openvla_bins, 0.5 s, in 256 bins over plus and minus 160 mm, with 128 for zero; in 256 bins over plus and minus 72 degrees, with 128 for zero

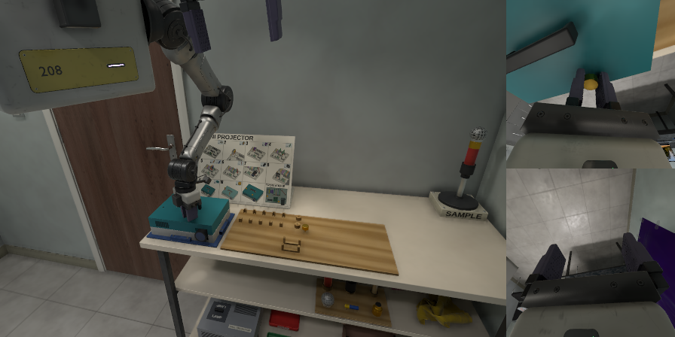R -22 -178 370, 16 86 47, 96 -3 -27, 94. L -223 163 974, 4 91 41, 69 27 -67, 22. Base. Camera 640, -4 -91 -41

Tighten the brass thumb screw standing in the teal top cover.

128 128 128 128 128 128 255 128 128 128 132 225 171 43 128 128 128
